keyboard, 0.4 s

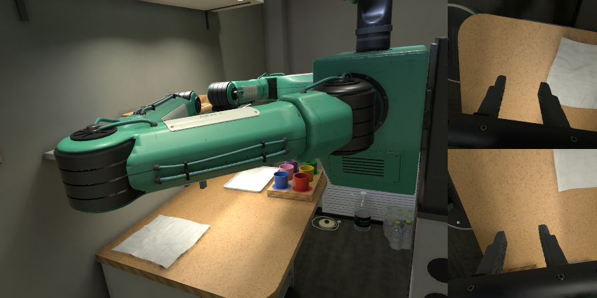R -15 317 908, 0 100 0, -87 0 49, 43. L -110 316 742, 1 100 0, -87 1 49, 43. Base. Camera 601, -3 30 95, 100 10 0

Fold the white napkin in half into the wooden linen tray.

R> f40 L> f41
